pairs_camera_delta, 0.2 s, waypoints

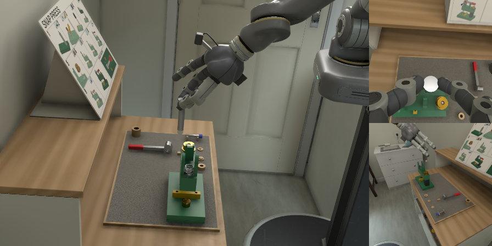R 1 -61 1150, -70 60 38, 4 -50 86, 17, tips 0 -21 175, 30 95 177, 0 19 178, -30 94 176. Camera 1546, 7 -88 -46

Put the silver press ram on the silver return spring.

position x=+28 y=+41 z=-55 rotation rx=+0.4 ry=-1.6 rz=-0.6 grip=-14 thumb thumb_x=+0 thumb_y=+17 thumb_z=-7 index index_x=+0 index_y=+0 index_z=+0 middle middle_x=+0 middle_y=-26 middle_z=-12 ring ring_x=+0 ring_y=+0 ring_z=+0
